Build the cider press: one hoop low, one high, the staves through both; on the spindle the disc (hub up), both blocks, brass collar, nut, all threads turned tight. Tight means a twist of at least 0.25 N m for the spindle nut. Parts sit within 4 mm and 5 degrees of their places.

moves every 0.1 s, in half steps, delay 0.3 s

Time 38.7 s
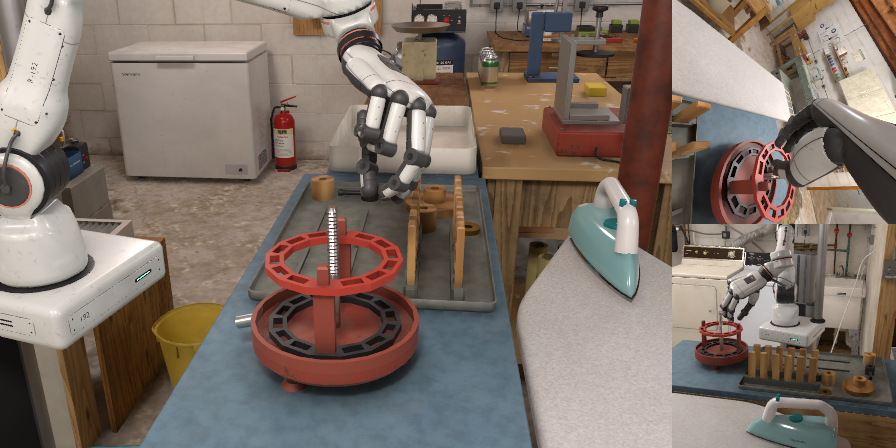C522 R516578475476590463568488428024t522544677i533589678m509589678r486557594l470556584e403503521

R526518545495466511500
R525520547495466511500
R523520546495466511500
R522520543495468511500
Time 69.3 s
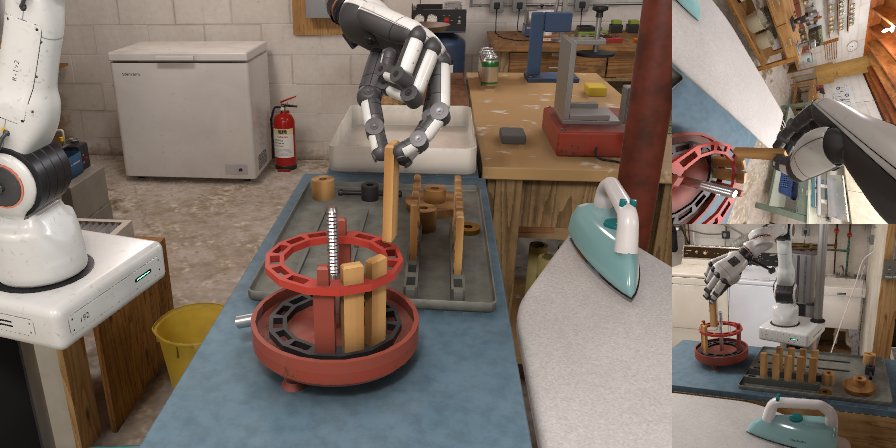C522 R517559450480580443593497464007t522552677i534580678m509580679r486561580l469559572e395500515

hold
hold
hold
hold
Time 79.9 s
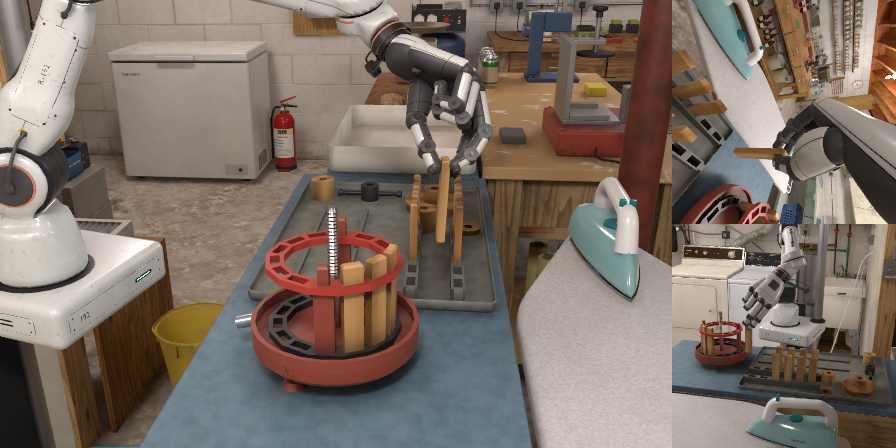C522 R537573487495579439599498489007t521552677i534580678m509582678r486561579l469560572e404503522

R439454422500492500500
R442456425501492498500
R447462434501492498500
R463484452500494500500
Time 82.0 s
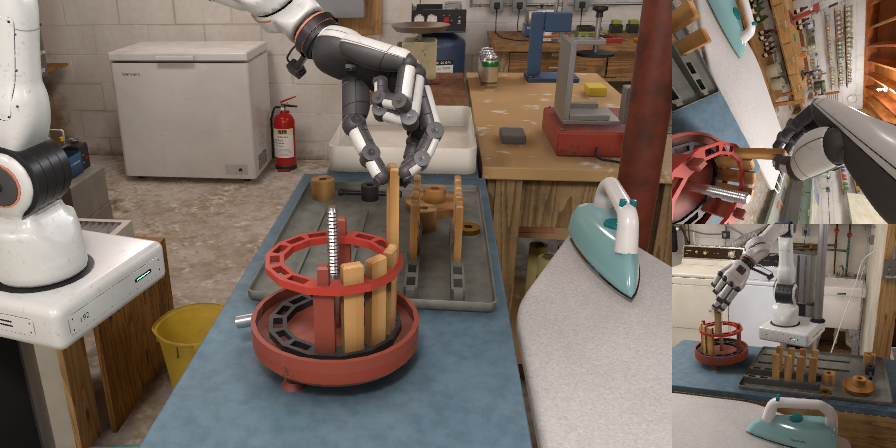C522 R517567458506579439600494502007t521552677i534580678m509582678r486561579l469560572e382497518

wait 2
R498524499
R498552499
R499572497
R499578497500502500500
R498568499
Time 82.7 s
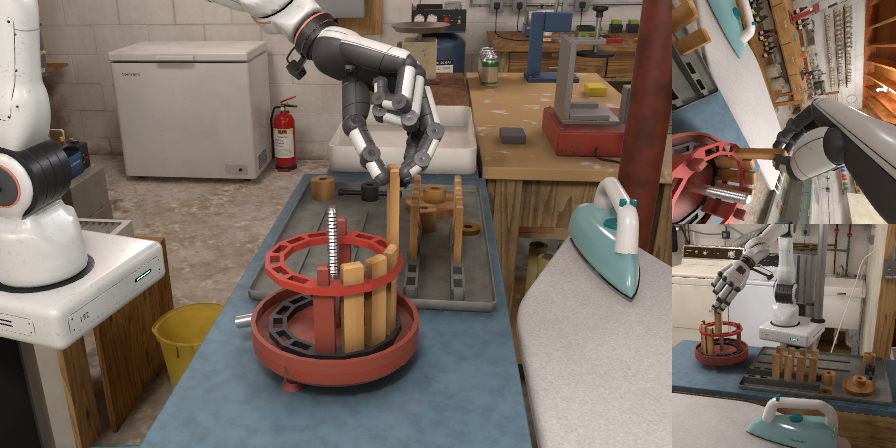C522 R517569458506579439600494502007t521552677i534580678m509582678r486561579l469560572e382497518

R498552499
R496532498
R496518498t501509497i499495498m500496498
R498508499t500503499i500498499m500499499
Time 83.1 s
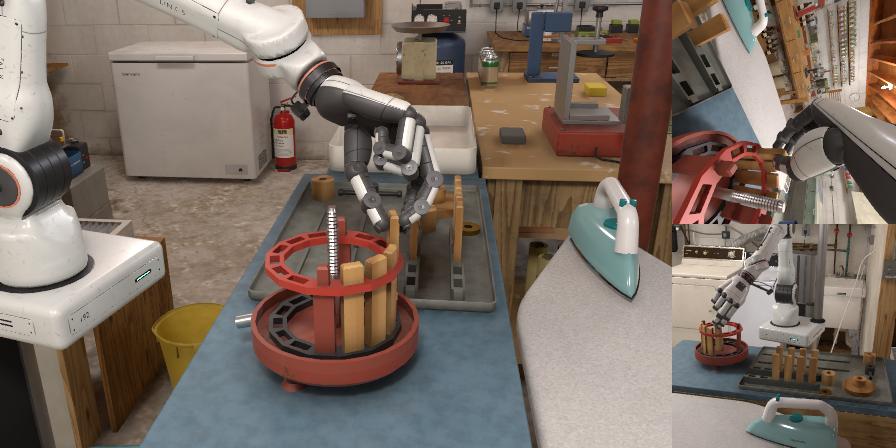C522 R518586458505579439600495501007t521552677i534579678m509582678r486561579l469560572e387498516

Rt500499500i500501500m500501500
Rt500499500i500502500m500501500
Rt500498500i500502500m500502500
Rt500498500i500502500m500503500
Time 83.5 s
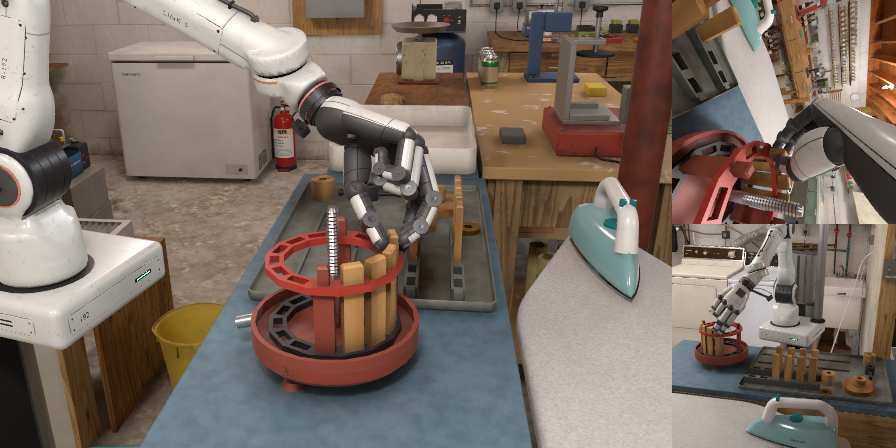C522 R518590458505579439600494501009t521551677i534580678m509583678r486561579l469560572e388498516

Rt500495500i500507500m500506500r500499502l500499502
Rm500504500
Ri499505500m500501500r500497508l500498505
Rr500498505l501497508
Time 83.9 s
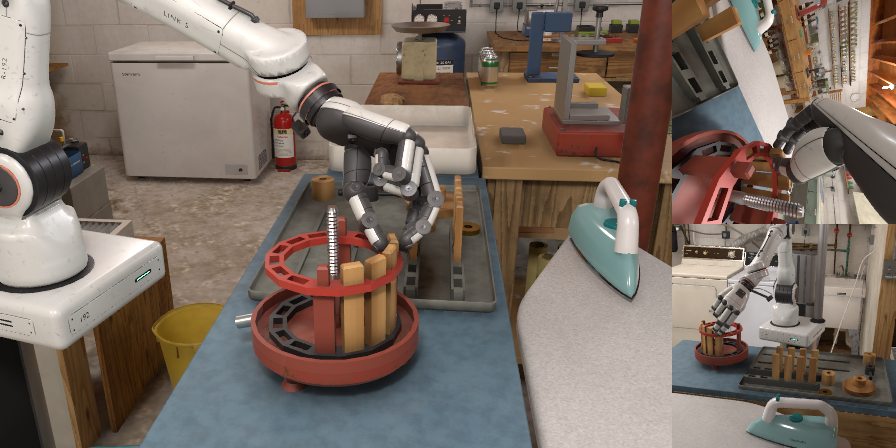C522 R518590458505579439600494501016t521548677i534584678m509587678r486561580l469560573e388498516

Rr500496506l501499505
Rr500497505l500501504
Rl501500502
Ri500499500r500500503l500500502
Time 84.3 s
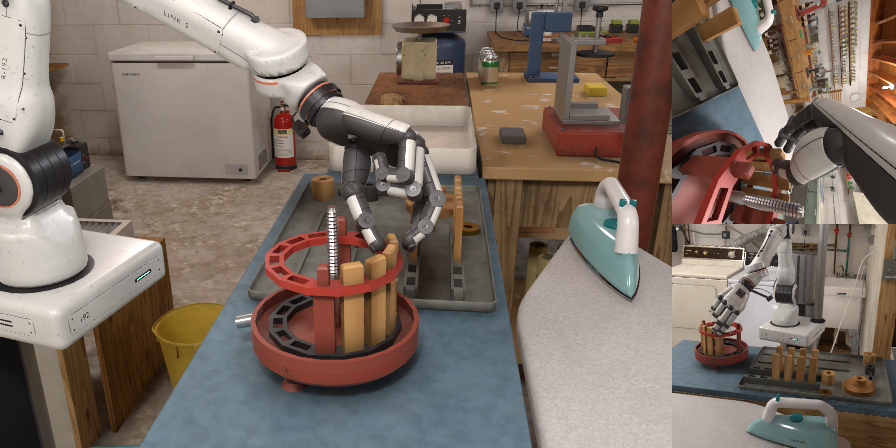C522 R518590458505579439600494501022t521545677i533589678m509588678r486557587l469556580e388498516

Rr500501502
Rl500499502
Rr500501502l501499501
R497494501l501499501
R497472501l501499501
R497448501t501499500i500501500m500501500
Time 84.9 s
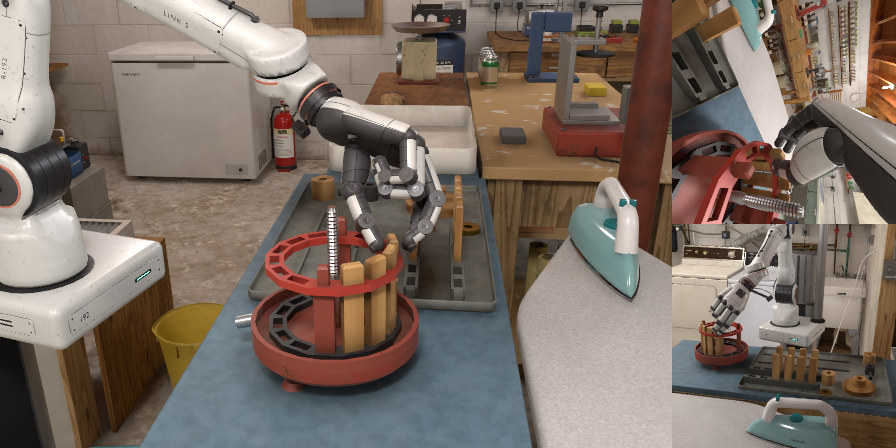C522 R518590458505579439600494501022t521545677i533588678m509588678r486556592l469557583e388498516

R499448511
R504468526500502500500m500501500
R513488552499506502500
R521504580501508503500
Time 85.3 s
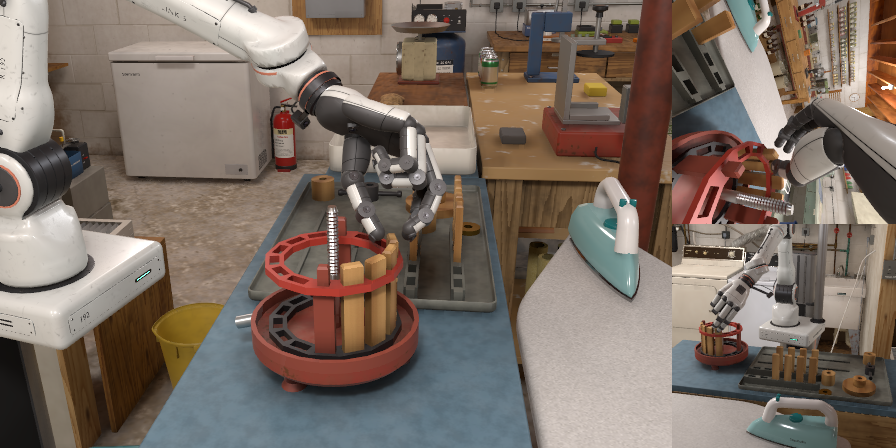C522 R518584458505579439600494501022t521544677i533588678m509588678r486557594l470555585e386498516

R527512600501508503500
R530512604499508502500
R529512606500510504500
R527512605500510504500
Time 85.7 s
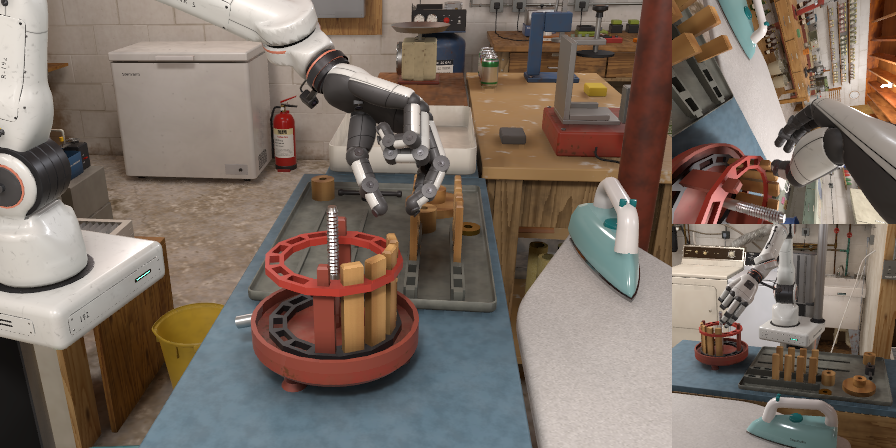C522 R521582472502580440600495497024t522544677i533589678m509589678r486557594l470555585e389498519

R529512606501508503500
R529514606501508503500
R527512600501508503500
R526514598501508503500
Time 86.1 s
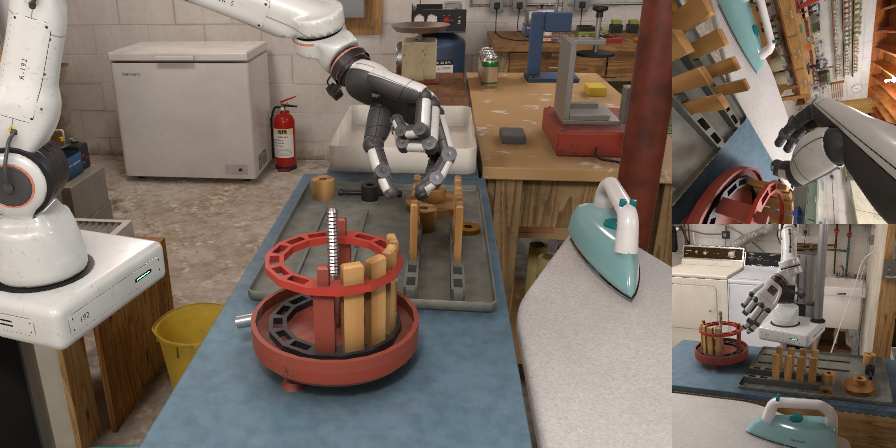C522 R527584495495579439599498489024t522544677i533589678m509589678r486557594l470555585e399501524

R517520569501506503500
R509528539
R502530514
R498524504
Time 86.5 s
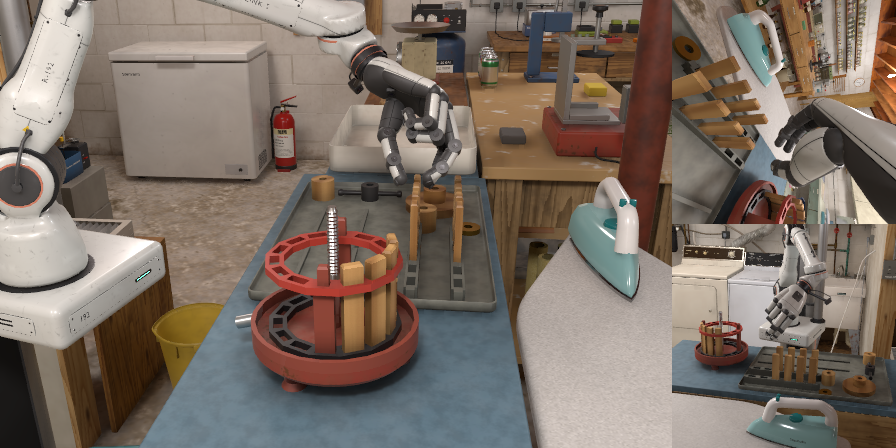C522 R532587515491579440599499484024t522544677i533589678m509589678r486557594l470555585e407505530

R498514499
R498502499
hold
hold
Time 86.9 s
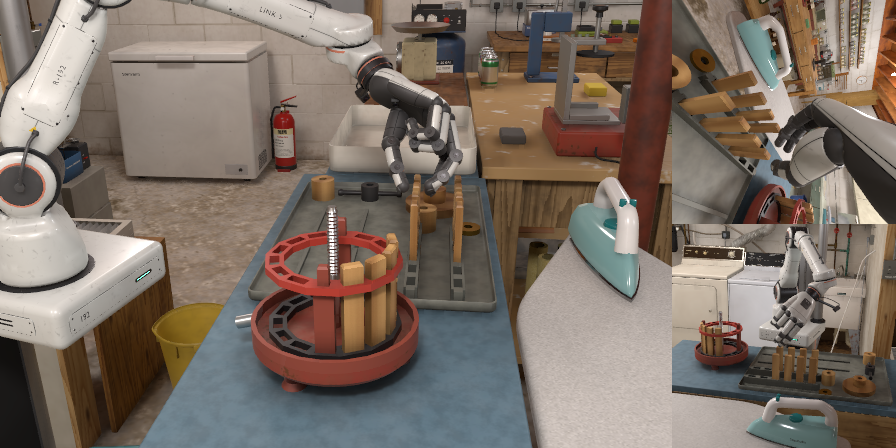C522 R533594520489579440598500483024t522544677i533589678m509589678r486557594l470555585e412508533

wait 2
R497518497500504500500
R497538497500506500500
R497544497500504500500
R496532498500502500500
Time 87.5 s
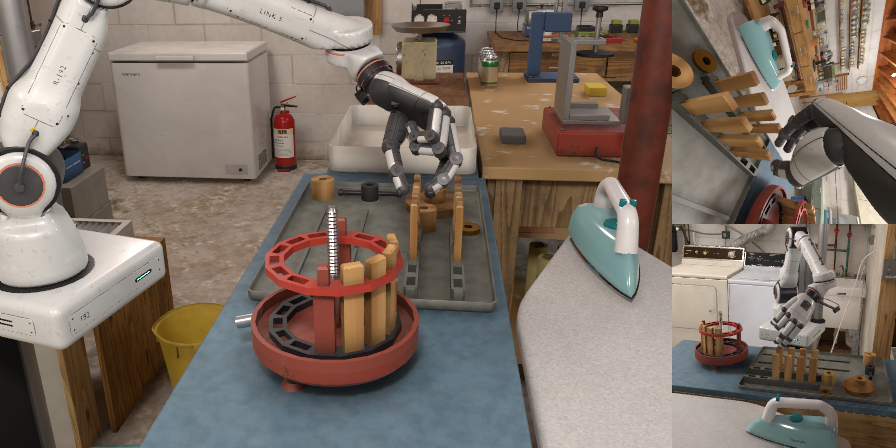C522 R533594520490579440599500483024t522544677i533589678m509589678r486557594l470555585e412508533

R496514498
hold
hold
Rt500503500i500497500m500498500
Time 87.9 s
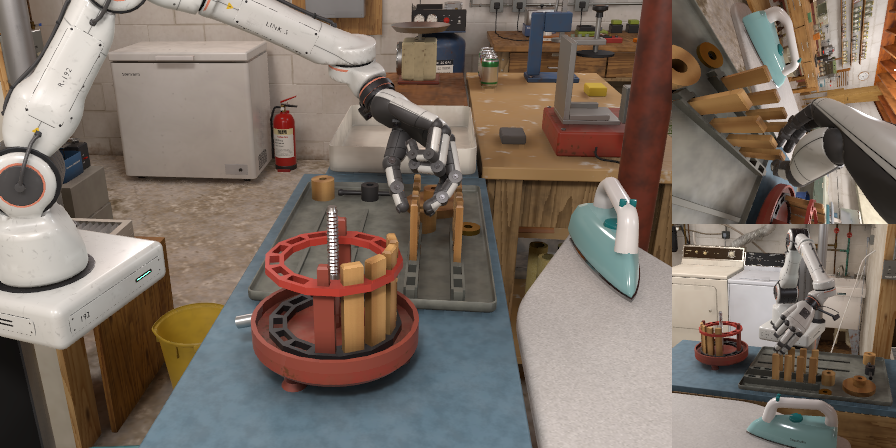C522 R533603520487579440598500479024t522544677i533589678m509589678r486557594l470555585e415510534

Rt500506500i500495500m500495500
Ri500494500
Rt500505500i500494500m500495500
Rt500505500i500494500m500495500
Rt500505500i500494500m500495500
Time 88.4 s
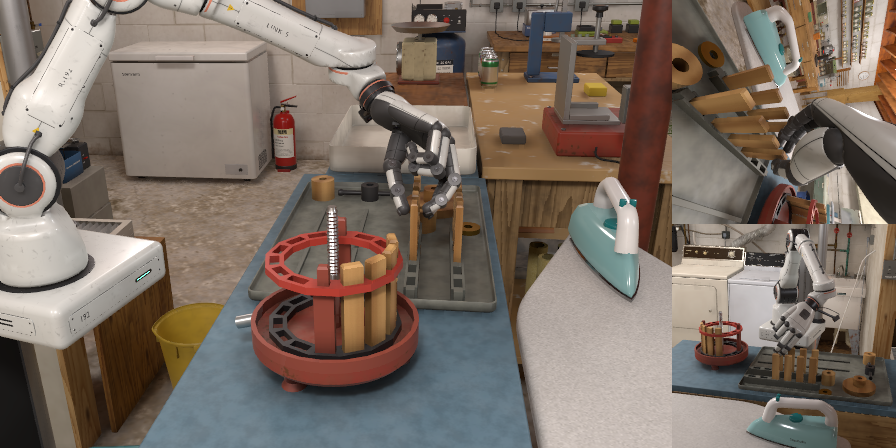C522 R533603520487579440598500480018t522547677i533586678m509587678r486557594l470555585e415510534

Rt500502499i500498499m500499499
Rt500507497i499497498m499498498r500501498l500500498
Rt501512496i499496498m499497498r500500496l501500496
Rt501512496i499495498m499495498r500500496
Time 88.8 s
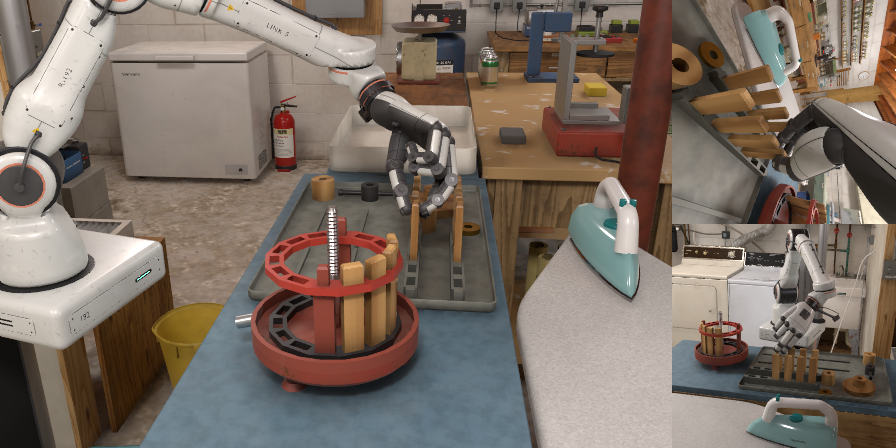C522 R533603520487579440598500480009t522550678i534579679m509581678r486557594l470555585e415510534

R498496499i499494498r499500496l501501496
R498486499m500495498r499500496l501501496
R497474501r500500496
R496470500r500501496l500501497
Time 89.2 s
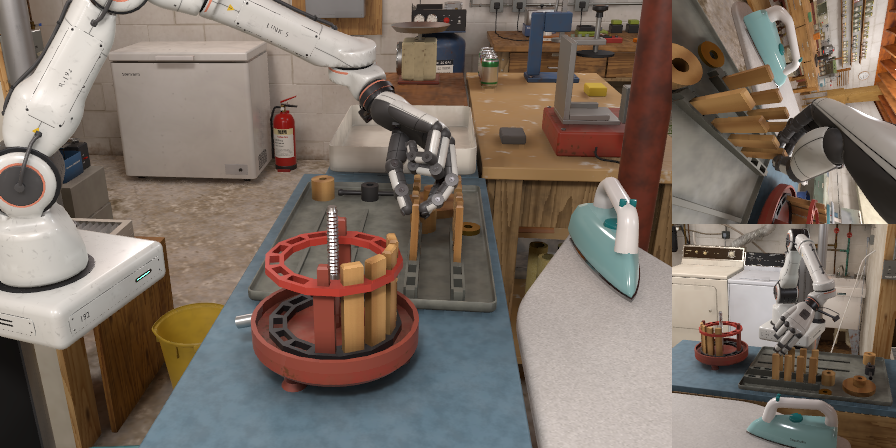C522 R533603520487579440598500480008t522552676i534580678m509582678r486557590l470555581e415510534

R496474500r500501496l500501497
R496484498
Rr500501497l500501497
hold
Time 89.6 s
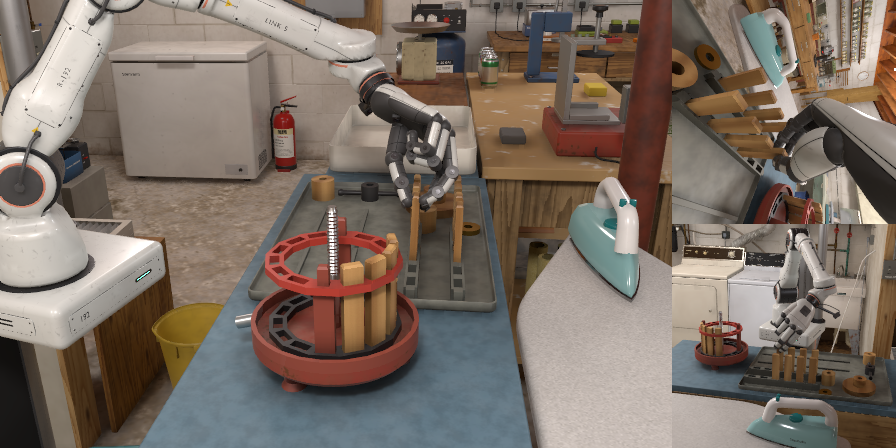C522 R533599520487579440598500480007t522552676i534580678m509581677r486557585l470557577e414509534

Rr499502498l500501498
R498494499
R496474498
R495454496500498500500r500502499l500501500
R489448480500492500500
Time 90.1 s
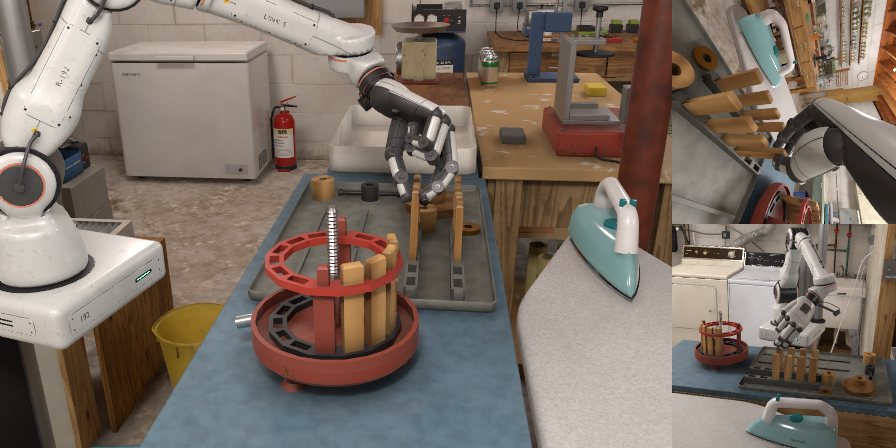C522 R533597520487579440598500480007t522552676i534580678m509581677r486559581l469559573e414509534

R481454460500486500500
R470452436501478498500
R463446417501470498500
R459444411501468498500
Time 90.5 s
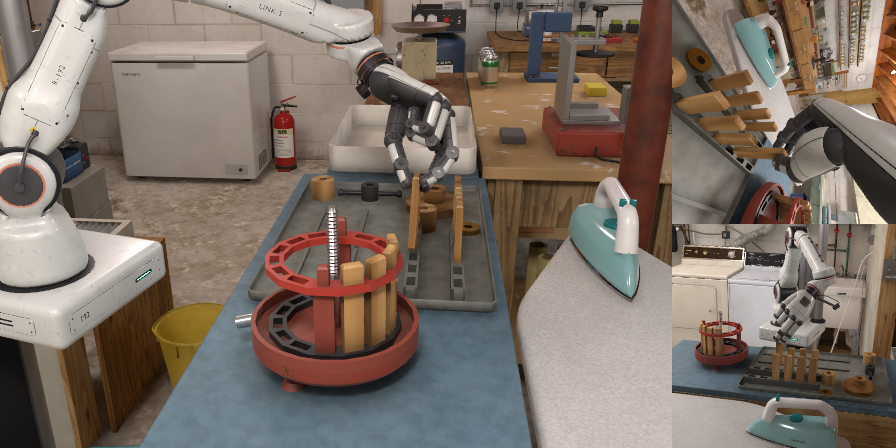C522 R532589517490579440599500484007t522552676i534580678m509581677r486561580l469560572e407505530

R461444412501468498500
R463448417501470498500
R465450418501472498500
R468456426503474499500
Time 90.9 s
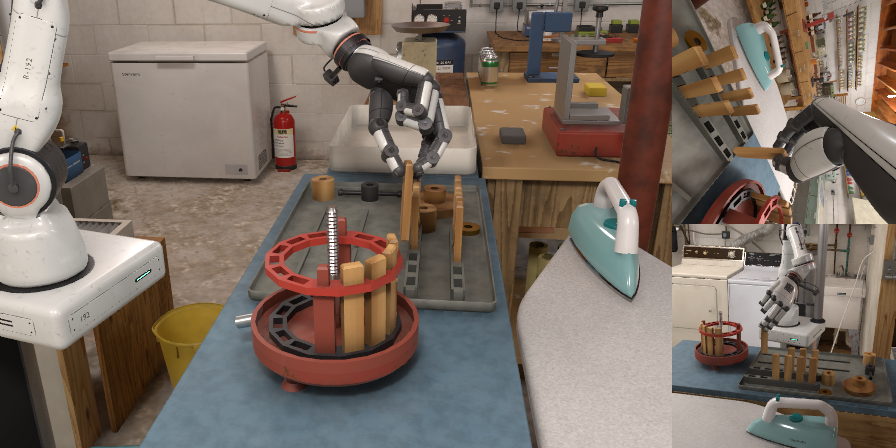C522 R526578500504579439600499506007t522552676i534580678m509581677r486561580l469560572e388498522

R473462439503478499500
R477466445501482498500
R478468448500482500500
R478468448500482500500
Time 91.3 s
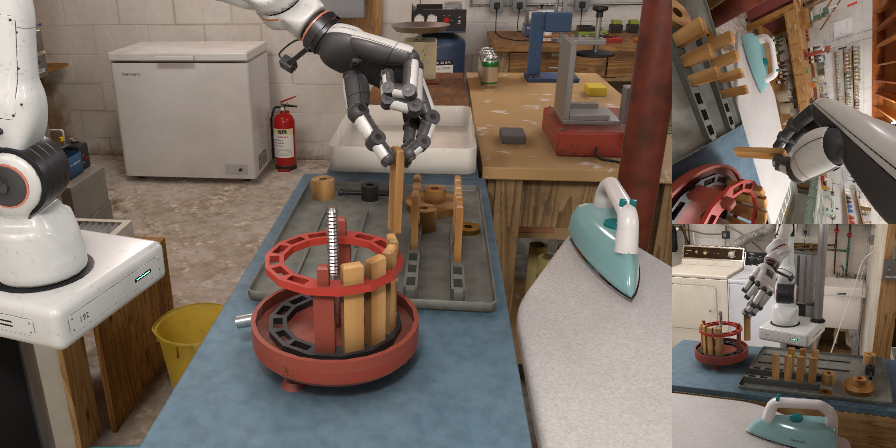C522 R521569485516579441597499525007t522552676i534580678m509581677r486561580l469560572e378496520

R478466446500482500500
R480476453500484500500
R485496465501486498500
R490512478500492500500
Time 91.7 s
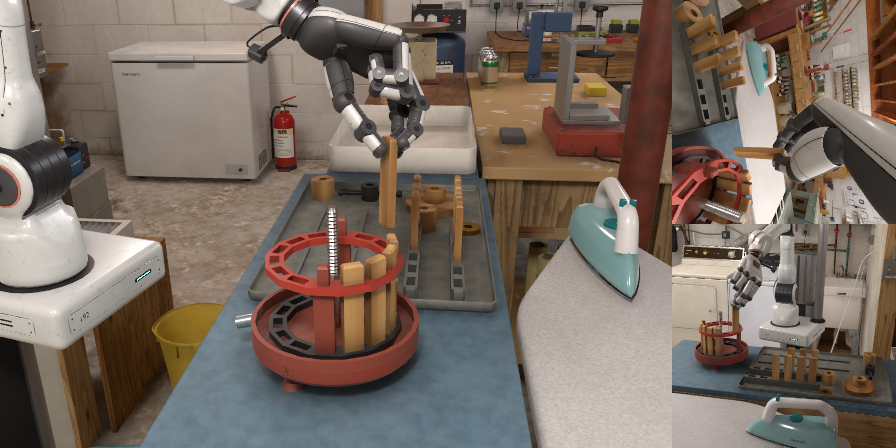C522 R516561472526579445592497540007t522552676i534580678m509581677r486561580l469560572e372496520

R494522489
R497520497
R497512501500500500500
R497502501
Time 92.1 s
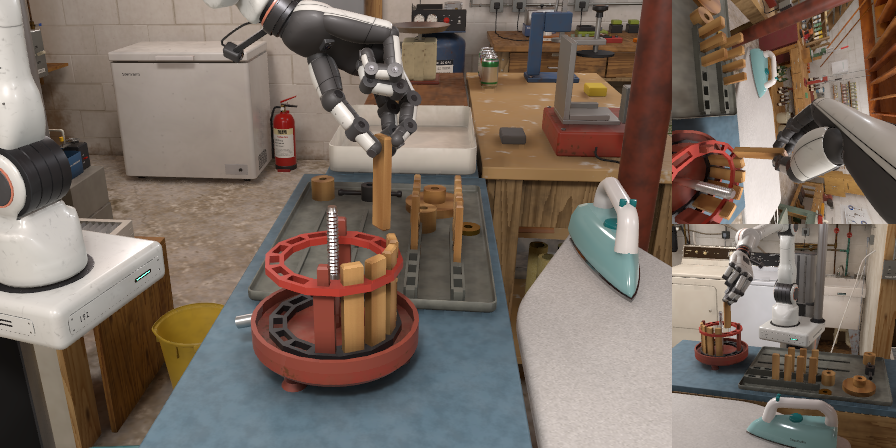C522 R514561466531579448588497548007t522552676i534580678m509581677r486561580l469560572e372496520

hold
hold
hold
R501504498501498498500
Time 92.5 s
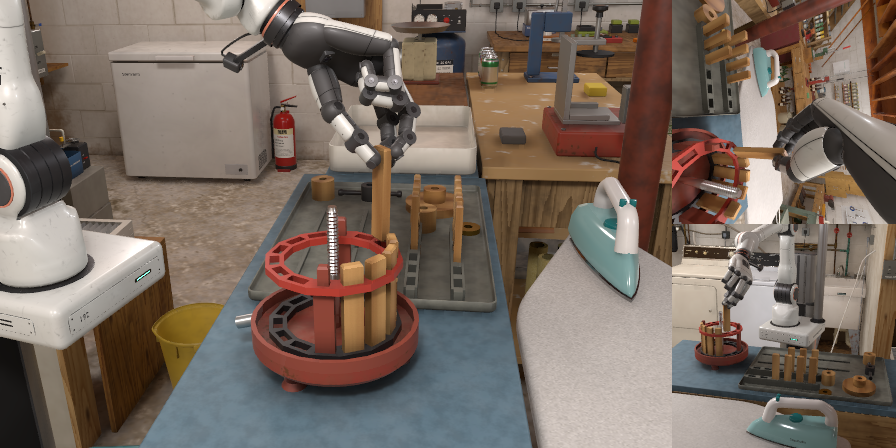C522 R514563465531579448588497548007t522552676i534580678m509581677r486561580l469560572e372496520

R501510498504498495500
R499516497
R496518498
R498512499
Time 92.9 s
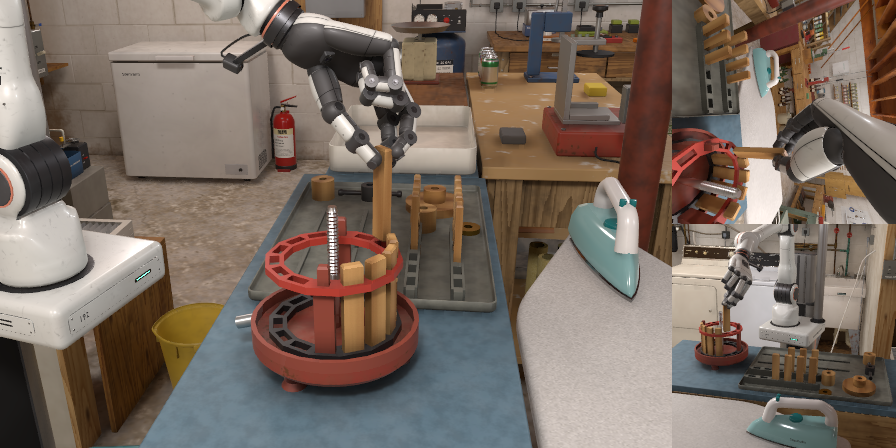C522 R514564465532579448587496549007t522552676i534580678m509581677r486561580l469560572e373496519

hold
hold
hold
hold
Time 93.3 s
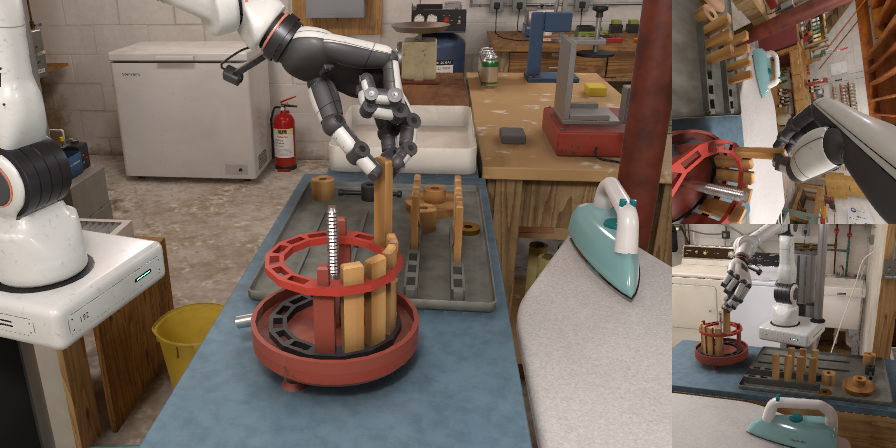C522 R515567465533580449587495548007t522552676i534580678m509581677r486561580l469560572e373496519

R497524501
R497552501
R498572499498500499500t501510497i498493497
R498574499
R497568501
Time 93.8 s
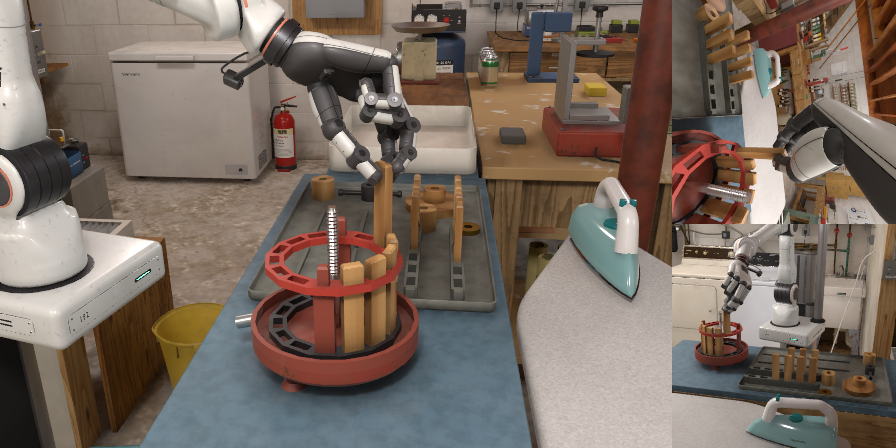C522 R514571465533580449587495548007t522552676i534580678m509581677r486561580l469560572e373496519

R497552501
R497534501
R497520501t501508498i499495499m500496499
Rt500503500i500498500m500499500
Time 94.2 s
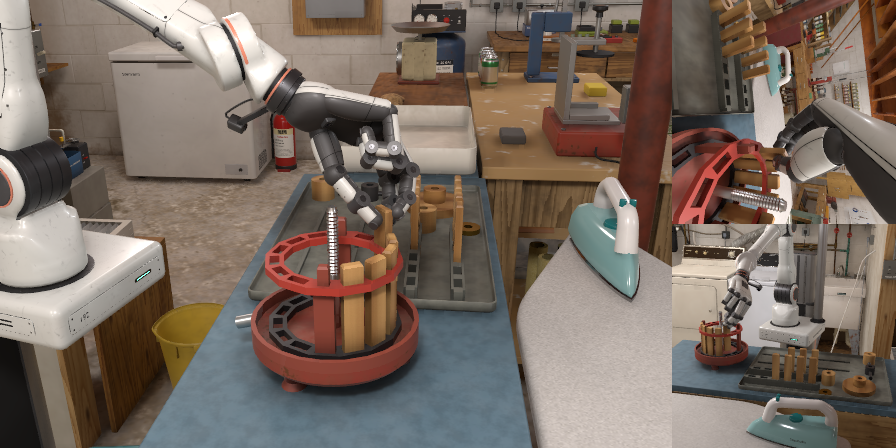C522 R514586465533579449587495548007t521552676i533580678m509581677r486561580l469560572e377496517

Rt500499500i500501500m500501500
hold
Rt500498499i500502499m500502499
Rt500498500i500502500m500503500
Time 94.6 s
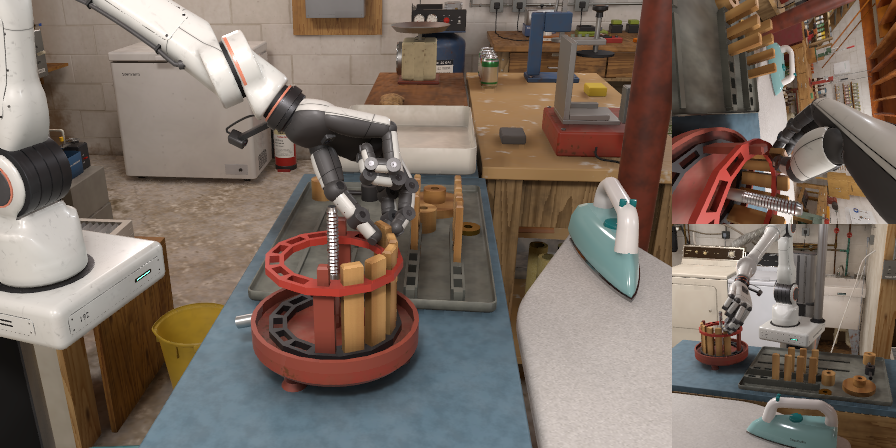C522 R514590465533579449587495548009t521551677i533580678m509582678r486561580l469560572e379497517

Rt500495500i500505500m500505500r500499502l500499502
Rt500496500i500505500r500498506l500500504
Ri500504500r500498504l501498505
Rr500498509l502497508
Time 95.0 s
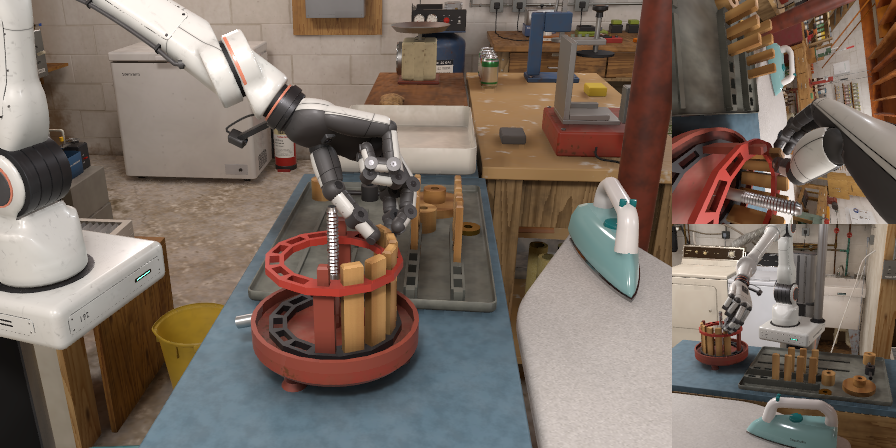C522 R514590465533579449587495548016t521548676i533584678m509586678r486560580l468559573e379497517

hold
Rr500499506l501498504
Rr500500503l500500502
Rr500500502l500500502
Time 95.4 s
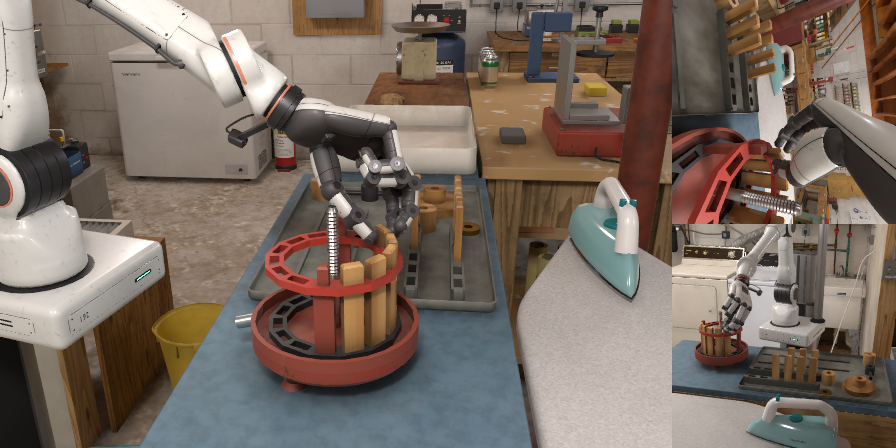C522 R514590465533579449587495548021t521545676i533587678m509588678r486557590l470556582e379497517

hold
hold
R498474499
R499450502500502500500t500499500i500502500m500501500
R505448509500504500500
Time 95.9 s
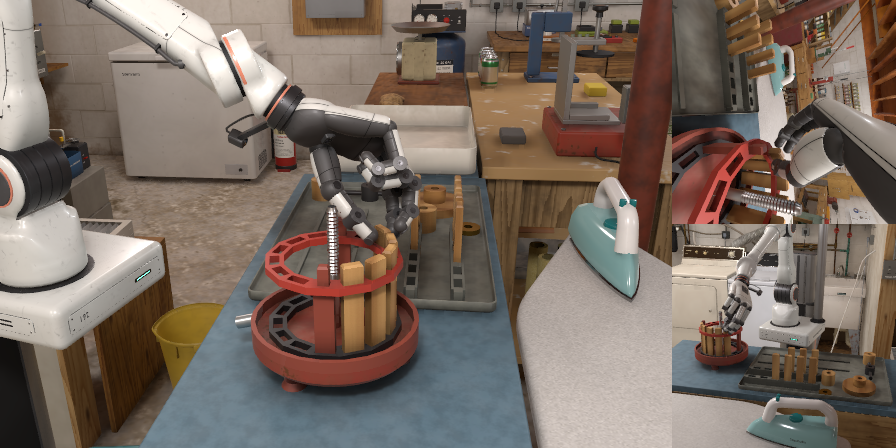C522 R514590465533579449587495548021t521545676i533587678m509588678r486557593l470556584e379497517

R510470518501506503500
R516486523499510502500
R521496527500512500500
R522502530500512500500
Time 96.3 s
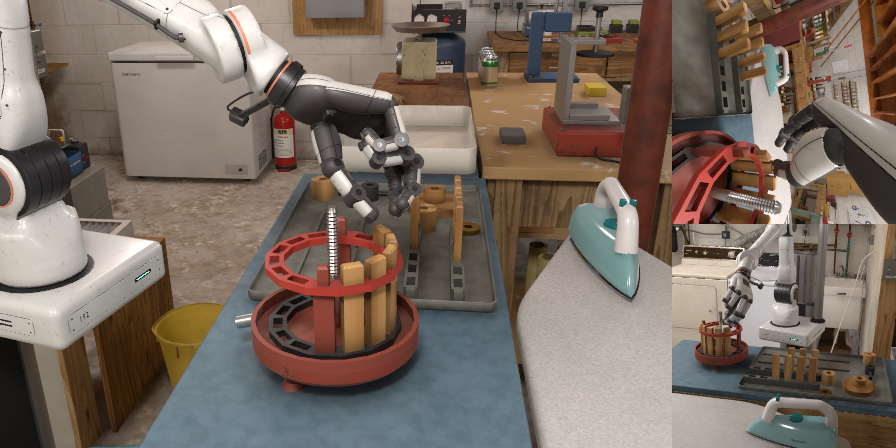C522 R516581467531580448589495546023t521544676i533589678m509589678r486557593l470556584e376496518

R521504532500512500500
R521504532500512500500
R523502531500512500500
R524504533500512500500
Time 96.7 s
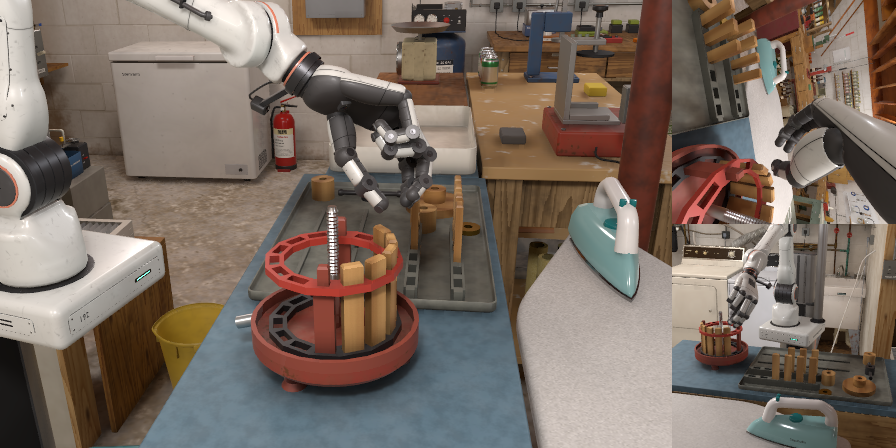C522 R520581473526580446592496539024t521544676i533589678m509589678r486557593l470556584e378496518

R524504535500514500500
R525502536498514499500
R525504536498514499500
R538506551500520500500
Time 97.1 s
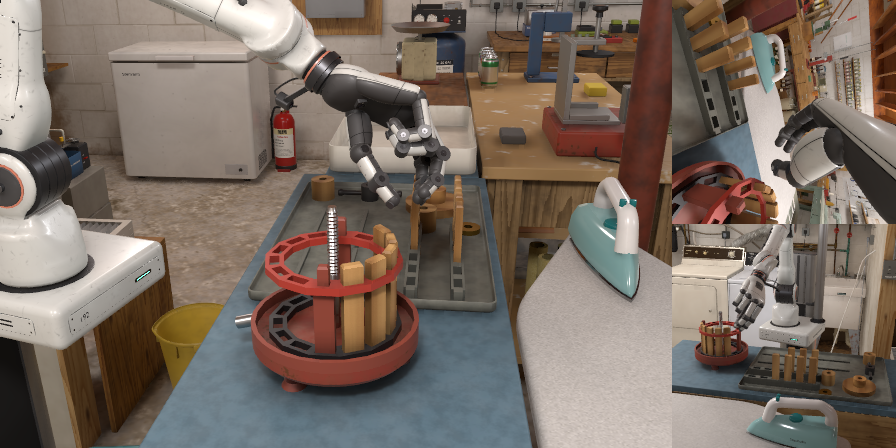C522 R525582480521580444595497530024t521544676i533589678m509589678r486557593l470556584e383497518

R557508572499528502500
R568510586497534501500
R569512589497536501500
R566512585499534502500
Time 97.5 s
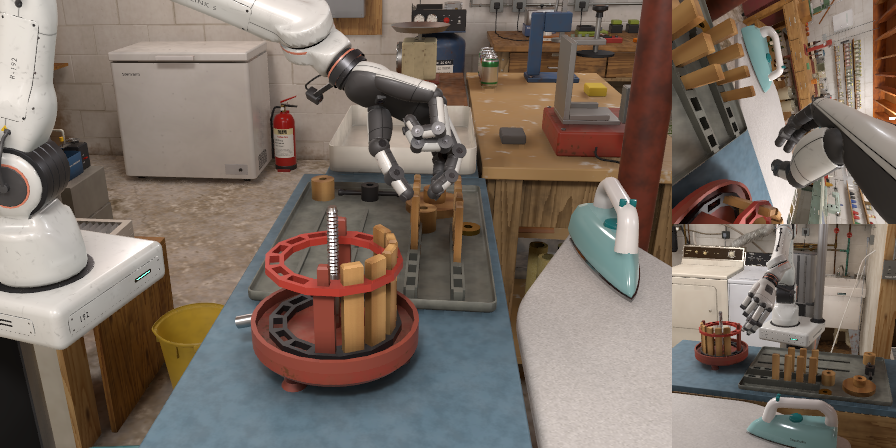C522 R532584490512580441599497516024t521544676i533589678m509589678r486557593l470556584e391499520

R565512585499532502500
R549520566497524501500
R527528541497514501500
R511530518500506500500
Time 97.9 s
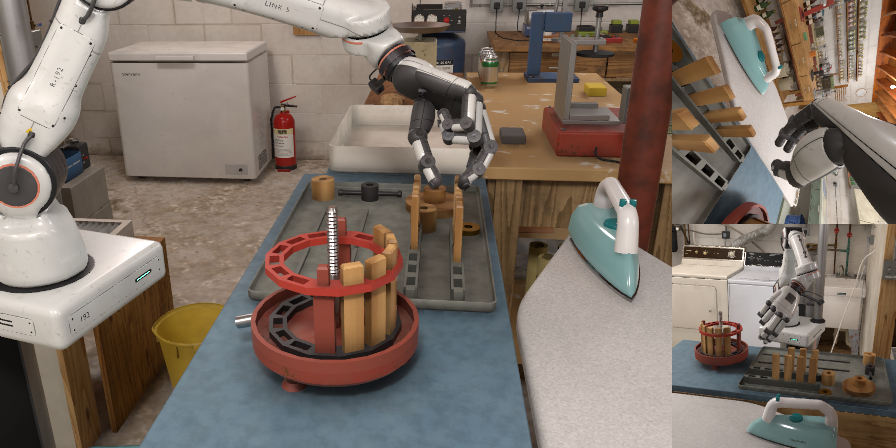C522 R548587511492580440599500486024t521544676i533589678m509589678r486557593l470556584e420512531

R502526505
R498516499
hold
hold
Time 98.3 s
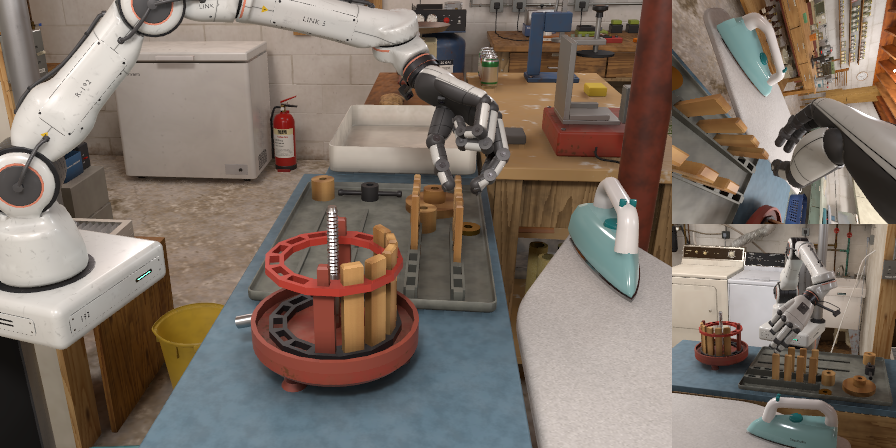C522 R552593517487579440598500479024t521544676i533589678m509589678r486557593l470556584e428519535

R496498498500500500500
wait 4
R496518498
R496538498500498500500
R496542498
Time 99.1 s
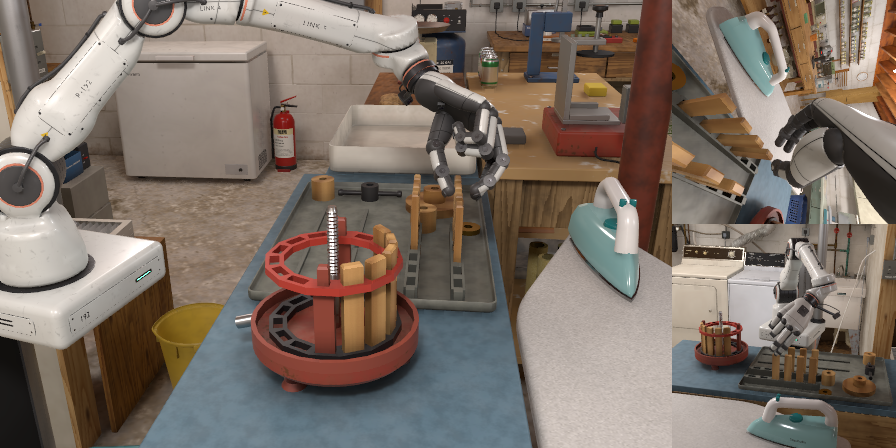C522 R552594517487579440598500479024t521544676i533589678m509589678r486557593l470556584e428519535

R498530499
R498514499501500498500
hold
hold
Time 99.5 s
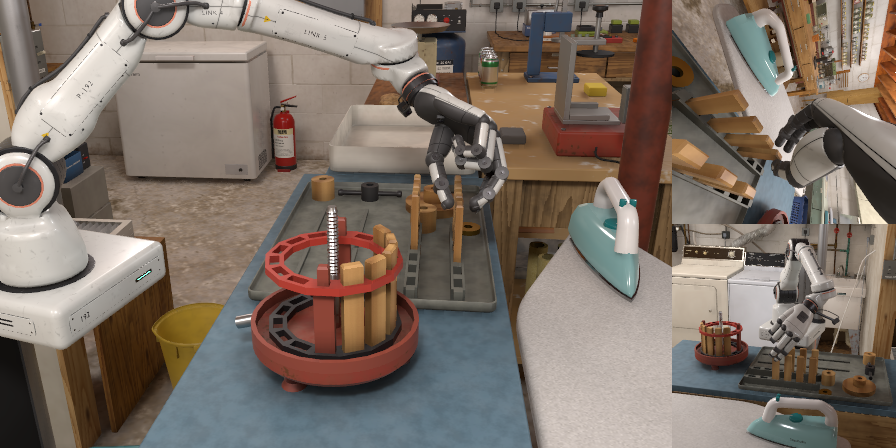C522 R552601517487579440598500480024t521544676i533589678m509589678r486557593l470556584e429520535

Rt500501500i500498500m500498500
Rt500504500i500496500m500495500
hold
Ri500496500m500495500
